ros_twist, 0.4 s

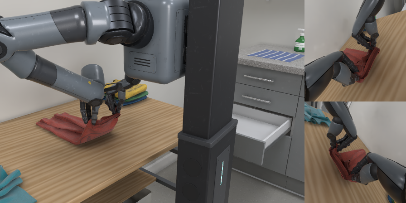R 301 -40 905, 1 -1 -100, 93 36 1, 0, tips 15 43 124, 24 56 126, 6 59 124, -13 49 121. L 310 81 903, 0 -1 -100, -83 56 0, 0, tips 14 -39 123, 24 -52 125, 6 -54 125, -13 -48 121. Base. Camera -498 900 1394, 52 -78 -34, -83 -56 2

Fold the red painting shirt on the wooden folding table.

right_twist: {linear: {x: 0.001, y: -0.002, z: -0.002}, angular: {x: 0.00, y: 0.00, z: 0.00}}
right_gripper: {position: 0.000}
right_thumb: {thumb_x: 0.000, thumb_y: 0.000, thumb_z: 0.000}
right_index: {index_x: 0.000, index_y: 0.000, index_z: 0.000}
right_middle: {middle_x: 0.000, middle_y: 0.000, middle_z: 0.000}
right_ring: {ring_x: 0.000, ring_y: 0.000, ring_z: 0.000}
left_twist: {linear: {x: 0.000, y: 0.000, z: 0.000}, angular: {x: 0.00, y: 0.00, z: 0.00}}
left_gripper: {position: 0.000}
left_thumb: {thumb_x: 0.000, thumb_y: 0.000, thumb_z: 0.000}
left_index: {index_x: 0.000, index_y: 0.000, index_z: 0.000}
left_middle: {middle_x: 0.000, middle_y: 0.000, middle_z: 0.000}
left_ring: {ring_x: 0.000, ring_y: 0.000, ring_z: 0.000}
cmd_vel: {linear: {x: 0.000, y: 0.000}, angular: {z: 0.000}}
